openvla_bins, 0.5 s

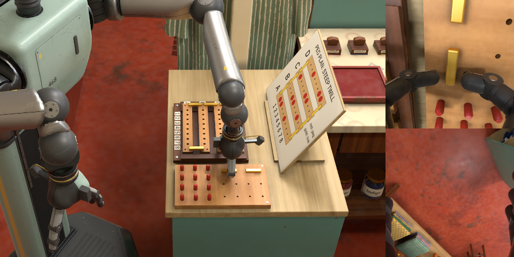R -266 205 1283, -1 74 68, 44 -60 67, 126, tips 0 -75 145, 23 74 147, 0 74 147, -23 74 147. L 112 120 1774, -1 69 73, 2 73 -68, 21, tips 0 20 129, 23 -100 132, 0 -18 131, -23 -100 132. Base. Camera 1300, 1 -74 -67

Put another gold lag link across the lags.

128 128 128 128 128 128 255 128 128 128 128 128 128 128 128 128 128 128 128 128 135 134 128 128 128 7 128 123 128 128 128 128 128 136 128 128 128 128 128 128 128
